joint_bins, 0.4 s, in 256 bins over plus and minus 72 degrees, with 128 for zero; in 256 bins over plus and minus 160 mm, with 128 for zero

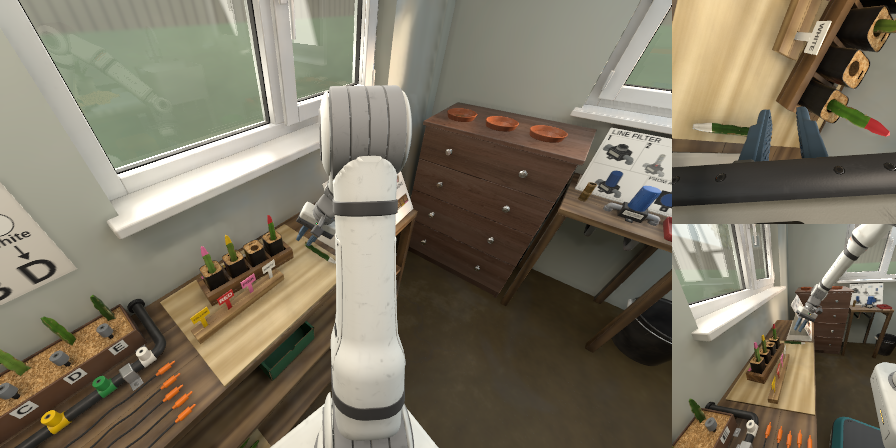R joints 33 24 115 -132 -40 -24, 546 -184 166, 41 31 -86, 60 62 50, 24. Torso joints 408. Camera -7 100 730, 63 -45 -64, -59 -81 0

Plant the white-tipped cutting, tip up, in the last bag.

137 128 137 152 138 59 56 128
